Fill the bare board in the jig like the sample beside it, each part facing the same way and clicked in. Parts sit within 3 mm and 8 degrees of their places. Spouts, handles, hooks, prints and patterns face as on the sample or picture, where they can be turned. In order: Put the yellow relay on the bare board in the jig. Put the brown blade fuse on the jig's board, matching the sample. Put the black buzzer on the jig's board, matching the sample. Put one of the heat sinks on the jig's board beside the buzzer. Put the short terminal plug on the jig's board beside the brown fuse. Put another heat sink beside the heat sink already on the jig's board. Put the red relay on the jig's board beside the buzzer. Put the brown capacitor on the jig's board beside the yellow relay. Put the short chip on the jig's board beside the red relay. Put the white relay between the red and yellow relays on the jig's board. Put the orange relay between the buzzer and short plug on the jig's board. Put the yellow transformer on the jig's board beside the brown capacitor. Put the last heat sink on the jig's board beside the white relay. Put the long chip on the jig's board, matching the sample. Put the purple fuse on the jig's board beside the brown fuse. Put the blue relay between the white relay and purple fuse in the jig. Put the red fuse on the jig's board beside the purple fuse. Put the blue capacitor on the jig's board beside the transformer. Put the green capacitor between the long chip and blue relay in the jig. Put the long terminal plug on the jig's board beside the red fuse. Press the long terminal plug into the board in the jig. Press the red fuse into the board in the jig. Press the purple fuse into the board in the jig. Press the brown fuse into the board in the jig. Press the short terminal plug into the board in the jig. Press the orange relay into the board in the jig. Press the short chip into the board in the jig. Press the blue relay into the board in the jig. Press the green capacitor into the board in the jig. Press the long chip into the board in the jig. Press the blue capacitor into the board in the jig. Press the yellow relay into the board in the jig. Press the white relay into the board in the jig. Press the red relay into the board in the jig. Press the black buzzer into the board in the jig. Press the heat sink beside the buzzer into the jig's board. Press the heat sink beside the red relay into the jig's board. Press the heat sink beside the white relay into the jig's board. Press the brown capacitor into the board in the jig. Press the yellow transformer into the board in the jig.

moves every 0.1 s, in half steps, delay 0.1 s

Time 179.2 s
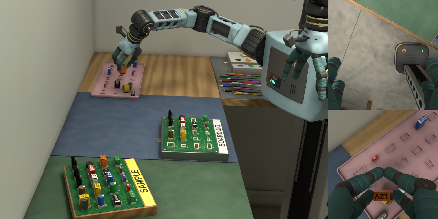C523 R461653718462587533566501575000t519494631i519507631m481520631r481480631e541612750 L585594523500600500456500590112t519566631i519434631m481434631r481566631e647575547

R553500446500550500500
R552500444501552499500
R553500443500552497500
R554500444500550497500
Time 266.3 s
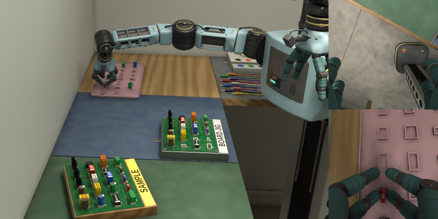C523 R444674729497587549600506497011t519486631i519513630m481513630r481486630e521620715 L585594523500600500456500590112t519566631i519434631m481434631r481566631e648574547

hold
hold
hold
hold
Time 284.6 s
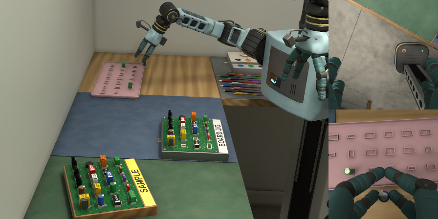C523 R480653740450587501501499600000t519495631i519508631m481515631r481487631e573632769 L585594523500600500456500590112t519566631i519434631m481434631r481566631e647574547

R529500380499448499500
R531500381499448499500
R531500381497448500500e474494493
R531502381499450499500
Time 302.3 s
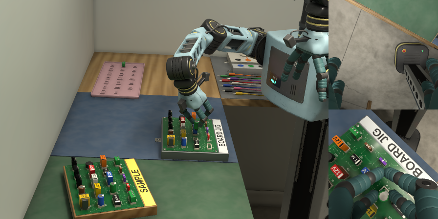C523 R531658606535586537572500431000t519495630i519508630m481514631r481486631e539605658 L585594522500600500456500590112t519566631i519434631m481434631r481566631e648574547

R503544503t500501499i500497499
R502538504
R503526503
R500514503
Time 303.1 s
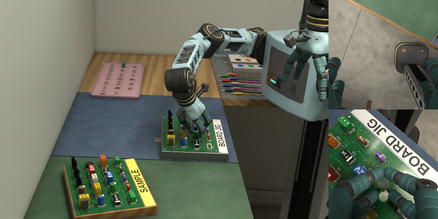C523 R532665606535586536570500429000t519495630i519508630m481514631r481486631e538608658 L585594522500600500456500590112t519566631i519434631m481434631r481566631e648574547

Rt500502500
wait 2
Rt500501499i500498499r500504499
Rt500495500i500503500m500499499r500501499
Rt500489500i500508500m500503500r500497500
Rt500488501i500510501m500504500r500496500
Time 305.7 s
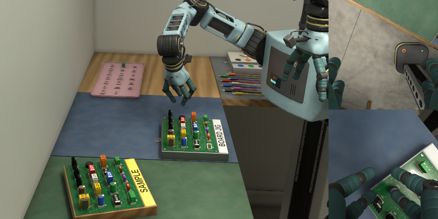C523 R516656651521594528582499442021t519482631i519518631m481519631r481481631e528592712 L585594522500600501456500590112t519566631i519434631m481434631r481566631e648574547

R457496638482484513500
R457496635483486512500e542534634
R457496635486484509500e549542624
R456496633489484506500e550550608
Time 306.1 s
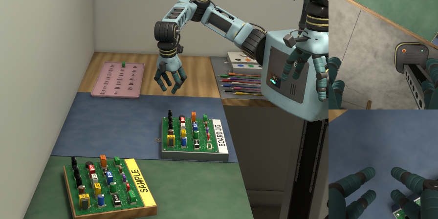C523 R508655674511598519586500450021t519482631i519518631m481519631r481481631e535597736 L585594522500600500456500590112t519566631i519434631m481434631r481566631e648575548

R454498635492484506500e549554591
R453500633496486504500
R453500633501486501500
R451500632507484498500
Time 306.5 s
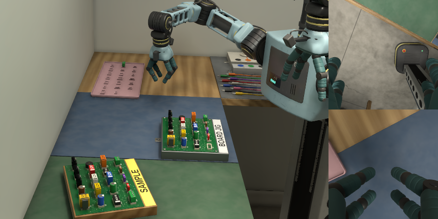C523 R499655697507599514591499458021t519482631i519518631m481519631r481481631e543607751 L585594523500600500456500590112t519566631i519434631m481434631r481566631e648574547

R451500632511484497500
R450500631515484495500
R450500631521486495500
R451500629525484493500
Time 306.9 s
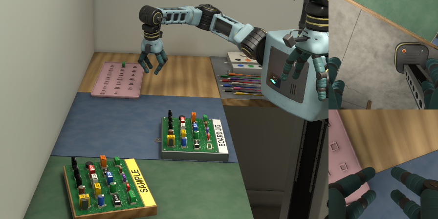C523 R490655720508598519594499467021t519482631i519518631m481519631r481481631e546612755 L585594523500600500456500590112t519566631i519434631m481434631r481566631e648574547

R451502629531484493500
R450502628534484493500
R450502628537484493500
R448502629537484493500
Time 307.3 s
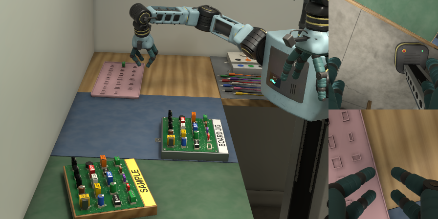C523 R483655739510594533597499474021t519482631i519518631m481519631r481481631e546612755 L585594523500600500456500590112t519566631i519434631m481434631r481566631e648574547

R448502629538484494500
R447502628537484496500e478502480
R448504627535484497500e474508478
R450512625532484497500e475512477
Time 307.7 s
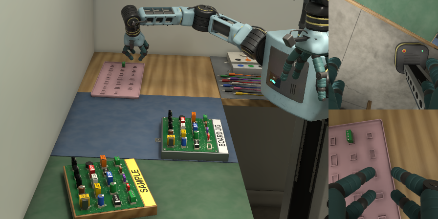C523 R472656764509584554599499484021t519482631i519518631m481519631r481481631e541612751 L585594523500600500456500590112t519566631i519434631m481434631r481566631e648574547

R451524624528484499500e469518474
R452538619523484499500e471528470
R458550611518484501500
R465552591513486501500
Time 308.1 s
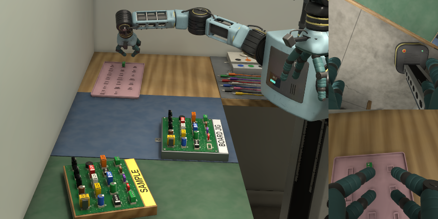C523 R463660785506575566600499492021t519482631i519518631m481519631r481481631e536616745 L585593523500600500456500590112t519566631i519434631m481434631r481566631e648574547

R476544565510490501500
R486528539
R494514519
hold
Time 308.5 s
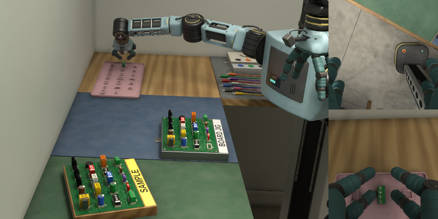C523 R459668796503572570600499497021t519482631i519518631m481519631r481481631e531620740 L585593523500600500456500590112t519566631i519434631m481434631r481566631e648574547

R501498501501498501500
hold
R503498500
hold
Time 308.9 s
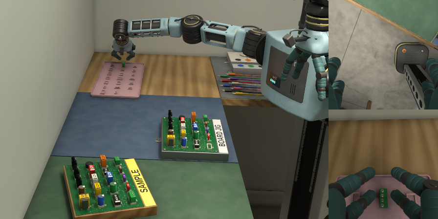C523 R458668797502571570600500498021t519482631i519518631m481519631r481481631e531620740 L585593523500600500456500590112t519566631i519434631m481434631r481566631e648574547

hold
R503506497
R503514494
R503522494
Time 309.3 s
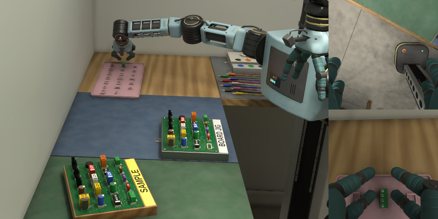C523 R458669797502571570600500498021t519482631i519518631m481519631r481481631e531621740 L585593523500600500456500590112t519566631i519434631m481434631r481566631e648574547

R503526497
R504522498
R503516500
hold
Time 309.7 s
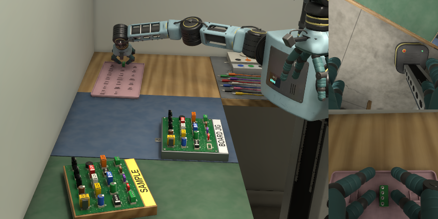C523 R458673796502571570600500498021t519482631i519518631m481519631r481481631e531622739 L585593523500600500456500590112t519566631i519434631m481434631r481566631e648574547

hold
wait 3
R504498498
R505496494
hold
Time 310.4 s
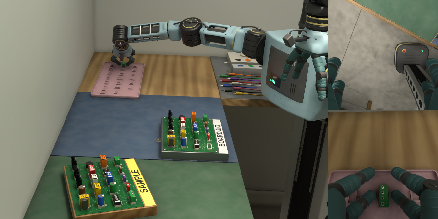C523 R458674796502571570600500498021t519482631i519518631m481519631r481481631e531623739 L585593523500600500456500590112t519566631i519434631m481434631r481566631e648574547

hold
hold
Rt500503500i500497500m500498500r500502500
Rt500506500i500495500m500495500r500504500
Ri500495500r500504500
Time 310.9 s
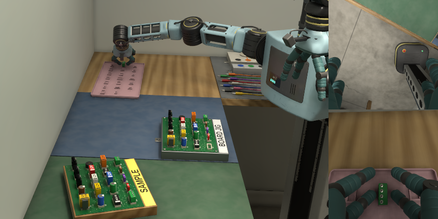C523 R458674796502571570600500498018t519483631i519517631m481518631r481482631e531622740 L585593523500600500456500590112t519566631i519434631m481434631r481566631e648574547

Rt500506500i500495500m500495500r500504500
Rt500506500i500495500m500495500r500504500
Rt500506500i500495500m500495500r500504500
Rt500506500i500495500m500501500r500499500
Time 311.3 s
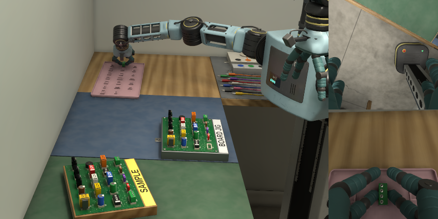C523 R458674796502571570600500498004t519491631i519511631m481513631r481486631e531622740 L585593523500600500456500590112t519566631i519434631m481434631r481566631e648574547

Ri500495500m500501500r500499500
Rt500502499i500498499m500496499r500503499
Rt500505497i500492496m500489496r500510497
R503496500t500503498i500495497m500493498r500507498
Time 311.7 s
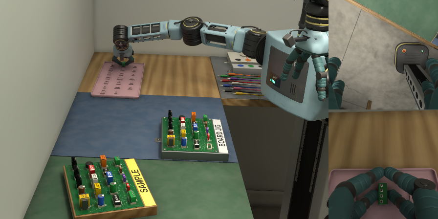C523 R458674796502571570600500498000t519495631i519508631m481512631r481486631e531622740 L585593523500600500456500590112t519566631i519434631m481434631r481566631e648574547

R503474497i500496498m500494498
R503440494500498500500
R506414476500488500500
R512402451500474500500
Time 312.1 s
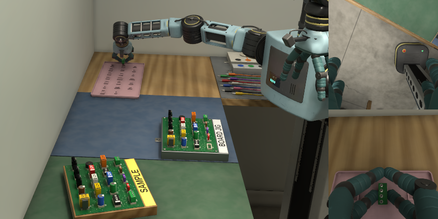C523 R458666794500571570600500500000t519495631i519508631m481512631r481486631e533619743 L584594523500600500456500590112t519566631i519434631m481434631r481566631e648574547

R516418427500462500500
R518442413500454500500
R517468404500452500500
R517484399500452500500t500502499
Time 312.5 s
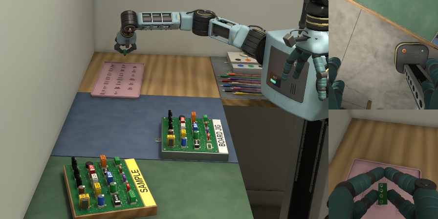C523 R460655781483571568597500525000t519495631i519508631m481512631r481486631e545617755 L585593523500600500456500590112t519566631i519434631m481434631r481566631e648574547

R518494395500452500500
R520498393500450500500
R521500392500450500500t500502499
R523500390499450499500i500497498
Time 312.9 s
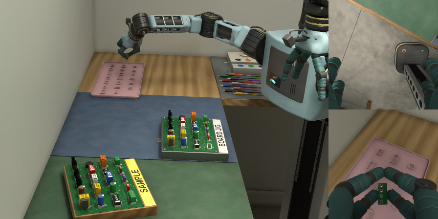C523 R463654762463570561586500552000t519495631i519508631m481512631r481486631e552621761 L585593523500600500456500590112t519566631i519434631m481434631r481566631e648574547

R524500389499450499500
R524500386499450499500
R527500383499450499500
R528500381499450499500
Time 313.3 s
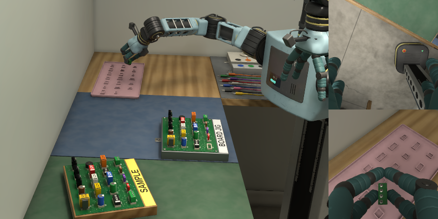C523 R466654742447571547567500574000t519495631i519508630m481512631r481486631e556623762 L585594523500600500456500590112t519566631i519434631m481434631r481566631e648574547

R529500380499448499500
R532500380500448500500
R533500378499448499500
R538500377499450499500
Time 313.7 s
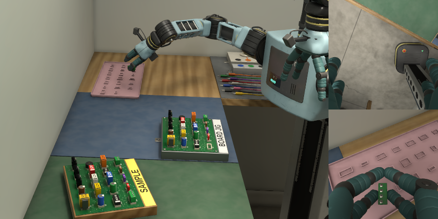C523 R471654721436571530542499591000t519495631i519508630m481512631r481486631e556623763 L585594523500600500456500590112t519566631i519434631m481434631r481566631e648574547

R539500375499450499500
R542502375499450499500
R543502374497448500500
R546502374497448500500
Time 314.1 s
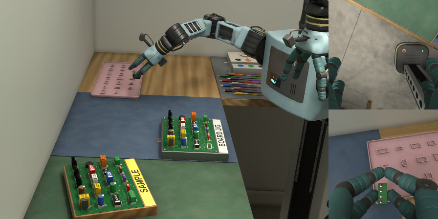C523 R477654699430571510513499599000t519495631i519508630m481512631r481486631e553621761 L585594523500600500456500590112t519566631i519434631m481434631r481566631e648574547

R547500375499448499500e468478479 Le497500500
R550500375499448499500e466472474
R553498375500448500500e462464468
R556500375500448500500
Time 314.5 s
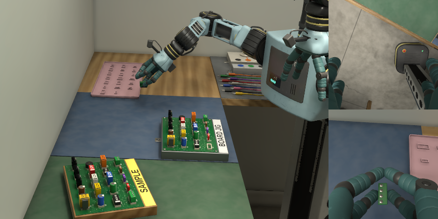C523 R484654680430571491487500599000t519495631i519508630m481512631r481486631e548619758 L585594523500600500456500590112t519566631i519434631m481434631r481566631e648574547

R560502376499448499500
R560500376499448499500
R563500379499448499500
R566502379499448499500e457462441
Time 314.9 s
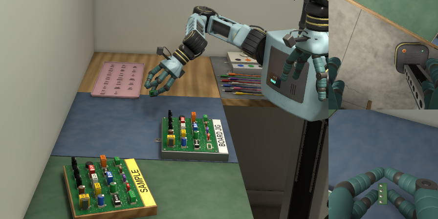C523 R495654656437571469455499589000t519495631i519508630m481512631r481486631e539611749 L585594523500600500456500590112t519566631i519434631m481434631r481566631e648574547

R567500380499448499500
R569500381499448499500
R572500384499448499500
R575502384499448499500e464472424
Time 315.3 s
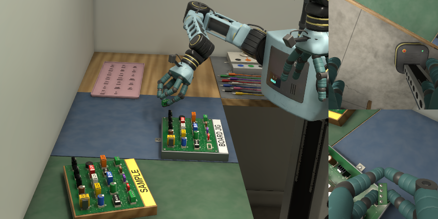C523 R507654635449571452431499572000t519495631i519508630m481512631r481486631e532605737 L585594522500600500456500590112t519566631i519434631m481434631r481566631e648574547

R575500387499448499500e469474419
R578500389499448499500e473476418
R579500391499450499500e474484416
R579502394499450499500e477488416
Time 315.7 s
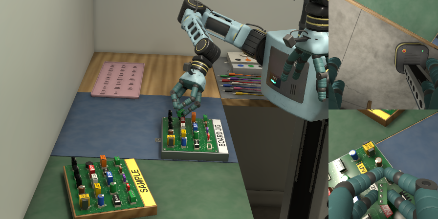C523 R518654617463571440414499552000t519495631i519508630m481512631r481486631e528601726 L585594522500600500456500590112t519566631i519434631m481434631r481566631e648574548

R579504396499448499500e482492410
R581506398499448499500e485498410
R574508408496452499500e491500415
R565506424496460499500e494504429
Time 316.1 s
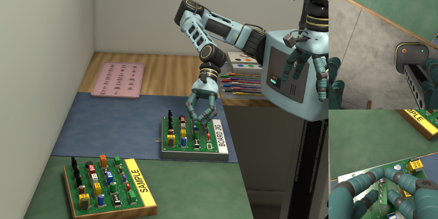C523 R533656597485572432402499521000t519495631i519508630m481512631r481486631e524599707 L585594522500600500456500590112t519566631i519434631m481434631r481566631e648574547

R546504450497472500500
R526502475
R511500494499494499500
hold
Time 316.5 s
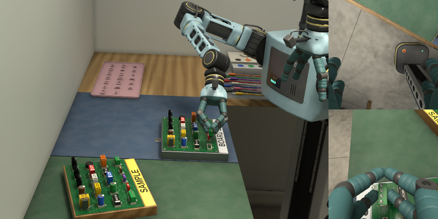C523 R539656590493571430400499509000t519495631i519508630m481512631r481486631e524599701 L585594522500600500456500590112t519566631i519434631m481434631r481566631e648574548

hold
R501500501
R501502501500498500500
R497506503500488500500
R496514504500482500500
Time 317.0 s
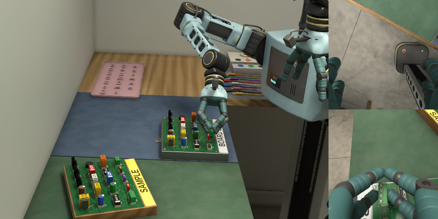C523 R539657590494571430400500508000t519495631i519508630m481512631r481486631e524600701 L585594522500600500456500590112t519566631i519434631m481434631r481566631e648574548

R497528506
R499538504
R502540504
R503534503
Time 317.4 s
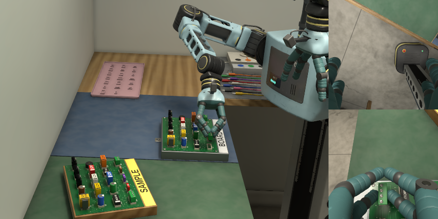C523 R539662590500571430400500501000t519495631i519508630m481512631r481486631e523603701 L585594522500600500456500590112t519566631i519434631m481434631r481566631e648574548

R503524503
R501516501i500496499
R500510503
R500506503
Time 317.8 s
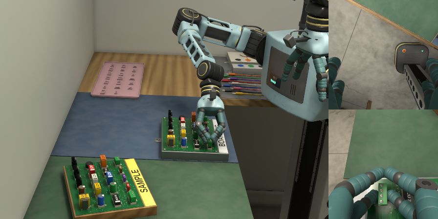C523 R539666590500571430400500501000t519495631i519508630m481512631r481486631e522605701 L585594522500600500456500590112t519566631i519434631m481434631r481566631e648574548

hold
hold
hold
hold
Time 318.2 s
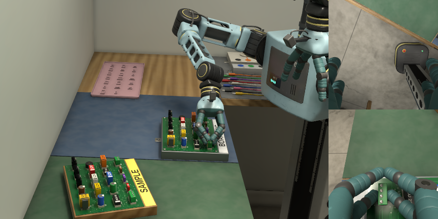C523 R539666591500571430400500501000t519495631i519508631m481512631r481486631e522606701 L585594522500600500456500590112t519566631i519434631m481434631r481566631e648574548

hold
Rt500499499i500498499m500496498r500504498
Rt500493500i500504500m500500499r500500499
Rt500489501i500509501m500505500r500497500
Rt500489501i500510501m500505500r500496500
Rt500494500i500506500m500505500
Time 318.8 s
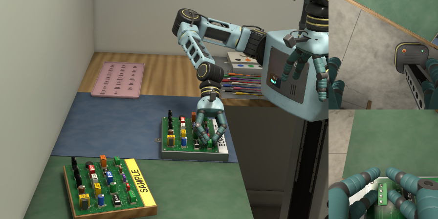C523 R539667590500571430400500501014t519485631i519515631m481515631r481484631e522606701 L585594522500600500456500590112t519566631i519434631m481434631r481566631e648574548

Ri500503500
Rm500501500
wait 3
R502486504
R502468504
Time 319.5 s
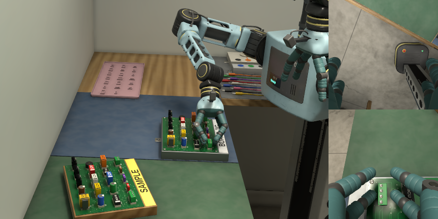C523 R539666590500571430400500501019t519483631i519517631m481518631r481482631e522605701 L585594522500600500456500590112t519566631i519434631m481434631r481566631e648574548

R503462503504506498500e508470497
R504466504511516494500
R504476504518526492500
R504486504522532491500
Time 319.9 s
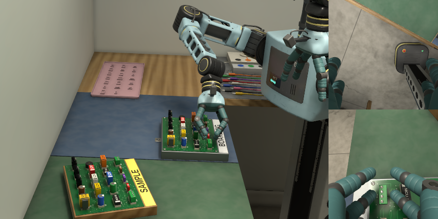C523 R539661591498573431400501504019t519483631i519517631m481518631r481482631e523602701 L585594522500600500456500590112t519566631i519434631m481434631r481566631e648574547

R504492504524534489500
R506494505524536486500
R506496505522536485500
R504494504521536484500
